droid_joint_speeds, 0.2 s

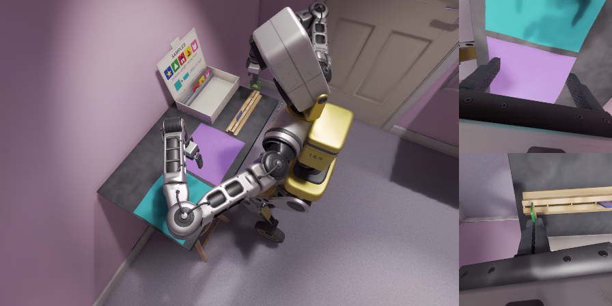R joints 123 69 -114 133 -77 88 53, 311 -251 124, 0 0 -100, -15 99 0, 2. L joints 114 66 -103 121 102 -92 -37, 363 262 139, 0 0 -100, 100 -3 0, 110. Torso joints 328. Base. Camera -10 542 933, 26 -41 -87, -88 -47 -4

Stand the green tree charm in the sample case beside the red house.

[-0.11, -0.06, 0.11, -0.08, 0.00, 0.02, -1.27, 0.97, 0.00, 0.00, 0.00, -0.01, 0.00, 0.00, 0.00, 0.00, 0.000, 0.000, 0.000, 0.00]
